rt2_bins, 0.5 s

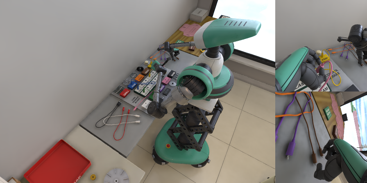R 391 -430 849, -43 -6 -90, 14 -99 0, 19, tips 17 23 107, 17 71 108, 7 44 74, -10 40 66, -22 39 59. L 409 -132 951, -1 -68 -73, -97 18 -16, 2, tips 18 -34 106, 18 -57 107, 6 -45 63, -10 -43 56, -22 -42 51. Base. Camera -98 951 1942, 37 -55 -75, -83 -56 0

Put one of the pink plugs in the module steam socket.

0 128 128 128 128 128 128 204 128 128 128 128 128 128 128 128 128 128 128 128 128 128 128 125 121 87 113 148 141 255 128 128 128 128 128 128 128 128 128 128 128 128 128 128 128 128 128 128
